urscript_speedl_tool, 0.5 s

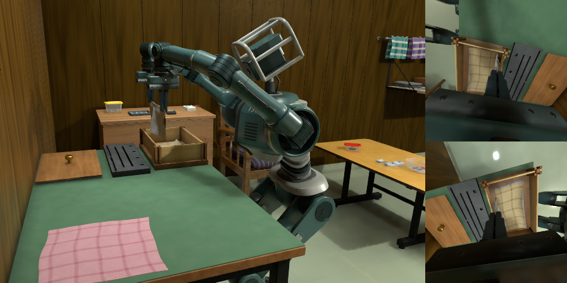R -263 226 1504, 1 100 0, 93 -1 36, 2. L -180 227 1304, 1 100 1, -93 1 -36, 2. Base. Camera 458, 0 26 97, 100 -2 0

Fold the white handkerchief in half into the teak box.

speedl(in_tool([0.030, 0.000, 0.100, 0.00, 0.00, 0.00]), a=5) # right
rq_move(255) # right
speedl(in_tool([-0.030, 0.002, 0.098, 0.00, 0.00, 0.00]), a=5) # left
rq_move(255) # left
set_base([0.000, 0.000, 0.000])
